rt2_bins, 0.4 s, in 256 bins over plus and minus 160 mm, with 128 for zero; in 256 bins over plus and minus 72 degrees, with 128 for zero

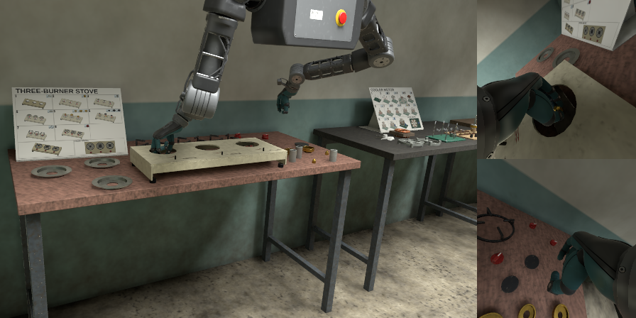R 479 -397 176, -1 0 -100, 93 -38 -1, 16, tips 17 25 106, 17 69 107, 6 43 75, -10 41 66. L 444 242 55, 1 0 -100, -26 -97 0, 8, tips 16 -34 124, 24 -56 125, 6 -58 125, -10 -40 63. Base. Camera -932 942 490, 76 -59 -27, -60 -80 6

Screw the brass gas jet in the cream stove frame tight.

0 128 128 128 128 128 128 213 128 128 128 128 128 128 128 128 128 128 128 128 129 128 128 129 128 70 255 128 124 127 127 130 127 127 130 127 128 128 125 128 128 128
